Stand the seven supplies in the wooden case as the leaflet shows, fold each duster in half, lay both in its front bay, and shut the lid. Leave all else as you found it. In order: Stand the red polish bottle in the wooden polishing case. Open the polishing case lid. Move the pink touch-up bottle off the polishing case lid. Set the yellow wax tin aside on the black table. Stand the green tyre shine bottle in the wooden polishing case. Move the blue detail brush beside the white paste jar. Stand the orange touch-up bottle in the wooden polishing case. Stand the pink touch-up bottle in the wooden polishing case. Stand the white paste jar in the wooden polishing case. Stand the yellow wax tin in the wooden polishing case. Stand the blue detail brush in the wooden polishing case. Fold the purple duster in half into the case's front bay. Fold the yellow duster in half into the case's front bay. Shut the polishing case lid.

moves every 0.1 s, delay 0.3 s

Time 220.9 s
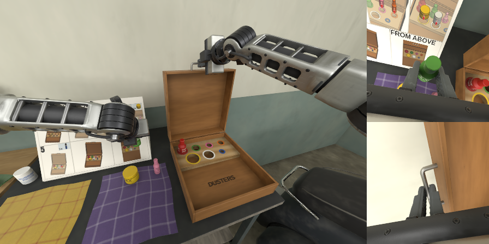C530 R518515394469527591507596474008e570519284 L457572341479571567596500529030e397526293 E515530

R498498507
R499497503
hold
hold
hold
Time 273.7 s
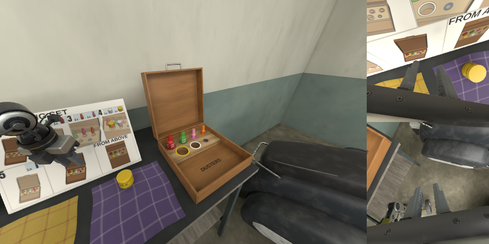C530 R604551276508594533597501475022e630533202 L403587318500597526600499504035e375540238 E515530

L452502475497500500500e506504473
L451501475497500501500
L451501475498500501500
L451501475498500500500
L452500475498500500500e503501491
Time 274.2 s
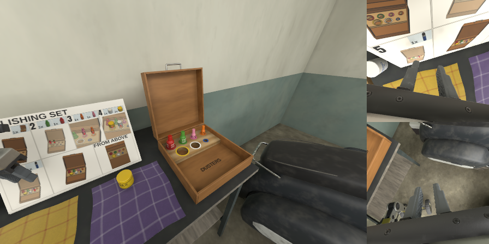C530 R604552276508594533597501475022e630533202 L373589303500598521600500504035e378542221 E515530

L455501476498500501500e502501494
L464501481498500501500e501500497
L475500487
L489500494
hold
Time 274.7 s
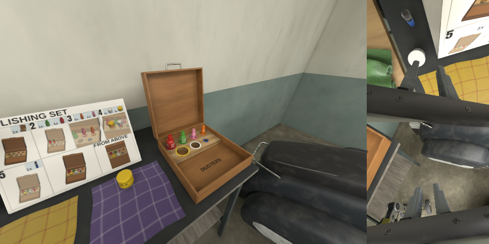C530 R604551276508594533597501475022e630533202 L351588291500598518600499504035e380541215 E515530

hold
hold
hold
L499512503500500500534
L499525505
L499531506
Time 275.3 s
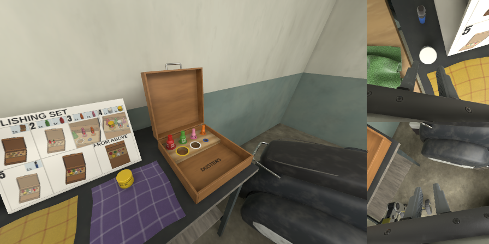C530 R604551276508594533597501475022e630533202 L348588290499598518600500504035e380541215 E515530

L500532506e498508507
L500530506e499508505
L500525505e498506507
L500514502e499504504
hold
